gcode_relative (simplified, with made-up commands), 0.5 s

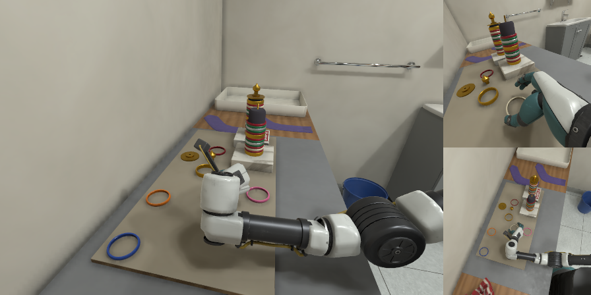R 644 -360 57, 46 -59 -67, -72 -68 10, 74, tips 15 2 124, 24 91 126, 6 91 125, -10 40 66, -21 39 59. Base. Camera 577 180 438, 11 -88 -45, -99 -14 2

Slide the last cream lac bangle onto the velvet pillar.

G91 G1 X0.5 Y-0.8 Z-33.2 A0.0 B0.0 C0.0 S63.6
M100 (thumb) -0.1 6.3 0.0
M100 (index) 0.0 -3.5 -0.2
M100 (middle) 0.0 -5.0 0.0
